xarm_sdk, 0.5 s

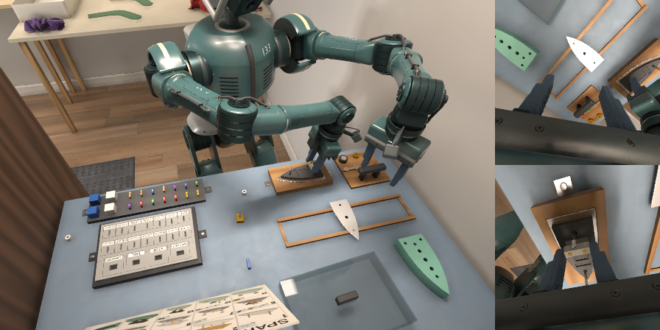R 357 109 65, -6 -19 -98, 97 -26 -1, 35. L 559 120 231, 0 -1 -100, -97 -25 0, 66. Base. Camera 804 -359 743, -59 31 -74, 47 88 0
right.set_servo_cartesian([357.0, 108.6, 65.1, -179.2, 11.6, 75.3])
right.set_gripper_position(270)
left.set_servo_cartesian([558.9, 119.5, 231.4, 179.9, -0.5, -75.7])
left.set_gripper_position(507)
base.move(0.0, 0.0, 0.0)

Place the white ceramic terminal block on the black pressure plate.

right.set_servo_cartesian([357.5, 106.9, 54.8, -179.7, 11.8, 75.6])
right.set_gripper_position(218)
left.set_servo_cartesian([558.8, 119.6, 231.4, 179.9, -0.5, -75.7])
base.move(-0.2, -0.2, 0.0)
